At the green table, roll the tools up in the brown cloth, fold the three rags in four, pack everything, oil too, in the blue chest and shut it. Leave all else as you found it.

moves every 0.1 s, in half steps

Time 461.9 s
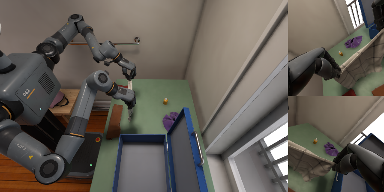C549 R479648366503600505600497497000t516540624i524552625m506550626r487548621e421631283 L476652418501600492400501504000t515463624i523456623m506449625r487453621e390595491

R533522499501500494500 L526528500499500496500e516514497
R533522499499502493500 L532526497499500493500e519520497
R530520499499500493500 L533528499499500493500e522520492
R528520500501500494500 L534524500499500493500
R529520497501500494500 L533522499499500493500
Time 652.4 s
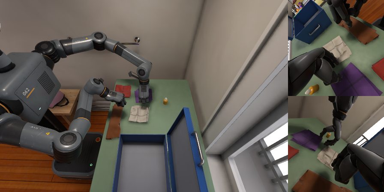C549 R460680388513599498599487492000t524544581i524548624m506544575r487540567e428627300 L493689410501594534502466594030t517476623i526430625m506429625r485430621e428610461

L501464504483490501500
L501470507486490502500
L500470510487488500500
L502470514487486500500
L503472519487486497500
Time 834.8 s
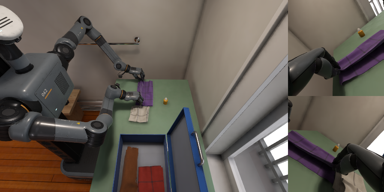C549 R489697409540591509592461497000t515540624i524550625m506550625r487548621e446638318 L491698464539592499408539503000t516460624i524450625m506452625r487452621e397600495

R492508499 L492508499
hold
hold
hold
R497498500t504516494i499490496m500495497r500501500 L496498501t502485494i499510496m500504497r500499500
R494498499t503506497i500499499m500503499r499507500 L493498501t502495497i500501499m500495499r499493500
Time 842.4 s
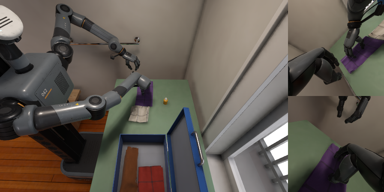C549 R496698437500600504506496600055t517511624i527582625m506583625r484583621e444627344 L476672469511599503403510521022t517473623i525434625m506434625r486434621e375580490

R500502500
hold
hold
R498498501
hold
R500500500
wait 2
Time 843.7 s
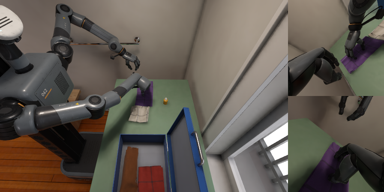C549 R496701437500600504506496600055t517510624i527582625m506583625r484583621e442628346 L476672469511599503403510521022t517473623i525434625m506434625r486434621e375580490

R499512498
hold
R500510500
R502508499 L503502500
hold
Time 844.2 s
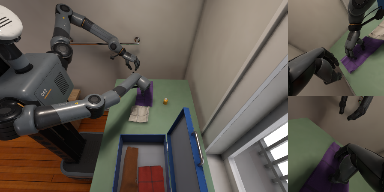C549 R496701437500600503506497600055t516511623i527582625m506583625r484583621e441628347 L476672469511599503403511521022t517473623i525434625m506434625r486434621e375580490

hold
R499508498
hold
hold
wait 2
R502508499500500500500t501500501
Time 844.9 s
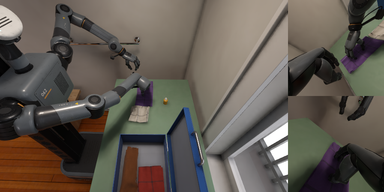C549 R495701437500600503506497600055t516511623i527582625m506583625r484583621e442628347 L476672469511599503403511521022t517473623i525434625m506434625r486434621e375580490

hold
R500508500498500501500t501500500
Rt501500500
hold
hold
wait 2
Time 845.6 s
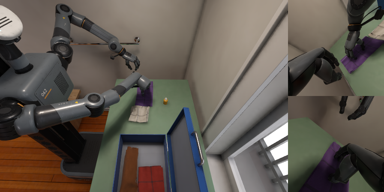C549 R496701437500600501506499600054t517511624i527582625m506582625r484583621e441628348 L476672469511599503403511521022t517473623i525434625m506434625r486434621e375580490

R500508500
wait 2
Rt502500500
hold
R499510498500500500500
R497508500498500501500
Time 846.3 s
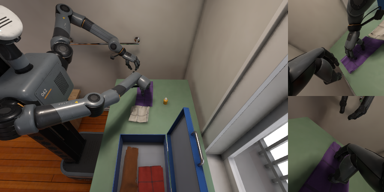C549 R496701437500600500506500600055t517511624i527582625m506583625r484583621e441628349 L476672469511599503403511521022t517473623i525434625m506434625r486434621e375580490

R498508501498500501500
R500508500
Rt501500500
R499508498
Rm500501500
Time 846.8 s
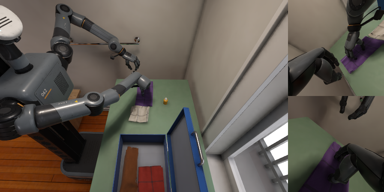C549 R496701437500600500506500600055t517511623i527582624m506582624r484583621e440628350 L476672469511599503403511521022t517473623i525434625m506434625r486434621e375580490

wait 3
Rt500505500i500495500m500496500r500495500
hold
Rm500496500r500495500
R500510497t500505500i500495500m500496500r500495500
Rt500505500m500496500r500495500
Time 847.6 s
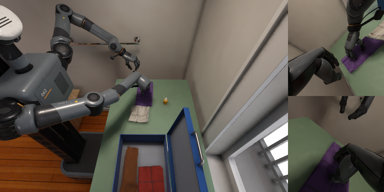C549 R495701437500600500506500600049t517512623i526578625m506578624r485577621e440628350 L476672469511599503403511521022t517473623i525434625m506434625r486434621e375580490

R500508497i500495500m500496500r500495500
Rt500505500i500495500m500496500r500494500
Rt500505500m500496500r500494500
R500510500t500505500i500495500m500496500r501494500
Rt500506500m500496500r501494500
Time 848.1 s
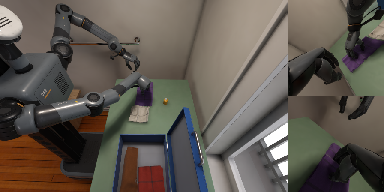C549 R496701437500600500506500600041t516515624i526573625m506572624r486568621e440628350 L476672469511599503403511521022t517473623i525434625m506434625r486434621e375580490

R500508500i500495500m500496500r501494500
Rt501506500i500495500m500496500r501494500
Rt501506500i500495500m500496500r501494500
Rt501507500i500495500m500496500r501494500
Ri500495500m500496500r501494500
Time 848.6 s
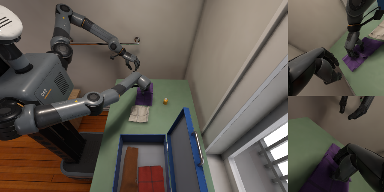C549 R495701437500600500506500600030t516519624i525566625m506566624r486558621e440628350 L476672469511599503403511521022t517473623i525434625m506434625r486434621e375580490

Rt500507500i500495500m500496501r501494499
Rt500508500i500495500m500496501r501494499 L501502502
Rt500508500i500495500m500495500r501494500
Rt501508500i499495500m500494500
Rt501509500i499494500m500494500r500497500
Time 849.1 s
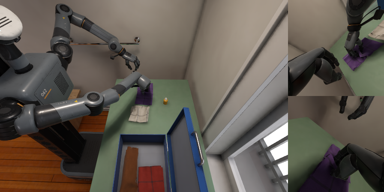C549 R495701437500600500506500600017t516526624i525559625m506559625r487549621e440628350 L476672469511599503403511521022t517473623i525434625m506434625r486434621e375580490

R500508500t501504499i499494500m500494500
Ri499494500m500494500
Ri499494499m500494499
Ri499494499m500494500
Rt501507499i500498499m500499499
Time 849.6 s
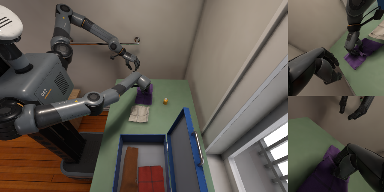C549 R495701437500600500506500600006t516528624i524550625m506550625r487548621e440628350 L476672469511599503403511521022t517473623i525434625m506434625r486434621e375580490

Rt501514497i500495498m500499498
R500508497t502521495i499491497m500497498
Rt502521494i499491496m500495498
hold
R500510497
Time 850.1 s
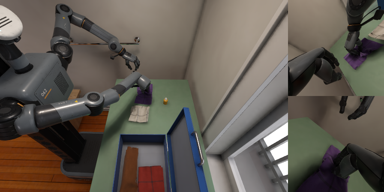C549 R495701437500600500506500600000t515533623i524549624m506550624r487548621e440628350 L476672469511599503403511521022t517473623i525434625m506434625r486434621e375580490

hold
R500508497
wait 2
L502500499
hold
R500510497
hold
R500508497
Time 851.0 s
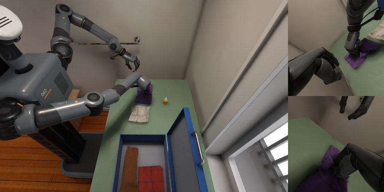C549 R495701437500600500506500600000t515533623i524549624m506550624r487548621e440628350 L476672469511599503403511521022t517473623i525434625m506434625r486434621e375580490

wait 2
R500510497
hold
R500508497
hold
L501502502
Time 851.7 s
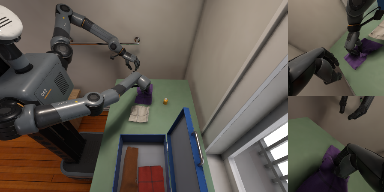C549 R495701437500600500506500600000t515533623i524549624m506550624r487548621e440628350 L476672469511599503403511521022t517473623i525434625m506434625r486434621e375580490

hold
R499510498 L501500502
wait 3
R500508497
hold
hold
R500500500
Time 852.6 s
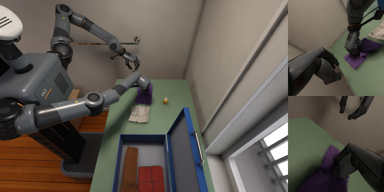C549 R495701437500600500506500600000t515533623i524549624m506550624r487548621e440628350 L476672469511599503403511521022t517473623i525434625m506434625r486434621e375580490

hold
R499494498
R499486498
R500480497t503518494
R500478500
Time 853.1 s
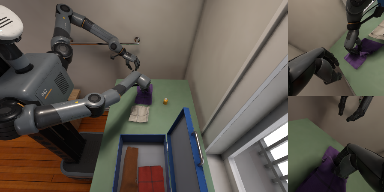C549 R495699437500600500506500600000t515533623i524549624m506551624r487548621e442627347 L476672469511599503403510521022t517473623i525434625m506434625r486434621e375580490

R500478500
R500478500
R500478500
R500480500
R502484499
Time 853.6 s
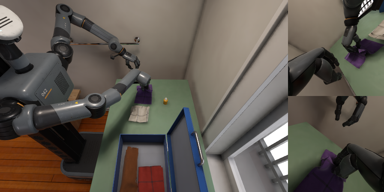C549 R495693437500600500506500600000t516533623i524549624m506551624r487548621e444624344 L476672469511599503403510521022t517473623i525434625m506434625r486434621e375580490

R500488500e506484501
hold
hold
hold
hold
R500496500
